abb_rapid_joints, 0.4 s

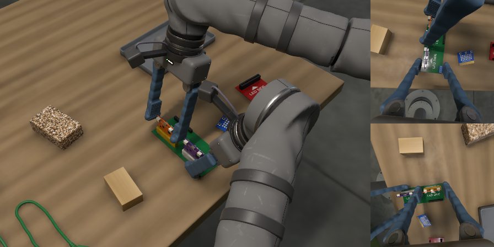R joints 64 -1 -40 40 83 -109 -27, 690 -21 51, 1 26 -97, 100 -3 0, 59. L joints 43 5 -59 90 51 -111 92, 592 -38 20, 50 -2 -86, -5 -100 0, 59. Camera 279 327 651, 48 -46 -75, -69 -72 1
T_ROB_R: MoveAbsJ [64.0,-1.1,-39.8,40.5,83.3,-109.0,-26.8], vmax, fine, tool0;
T_ROB_R: g_MoveTo 58.6;
T_ROB_L: MoveAbsJ [43.2,5.4,-58.9,90.1,50.8,-111.2,92.3], vmax, fine, tool0;
T_ROB_L: g_MoveTo 59.2;

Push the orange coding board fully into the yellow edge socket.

T_ROB_R: MoveAbsJ [63.7,2.2,-38.3,47.9,88.0,-116.8,-20.8], vmax, fine, tool0;
T_ROB_L: MoveAbsJ [43.2,5.4,-59.0,90.0,50.6,-111.0,92.3], vmax, fine, tool0;
T_ROB_L: g_MoveTo 48.8;
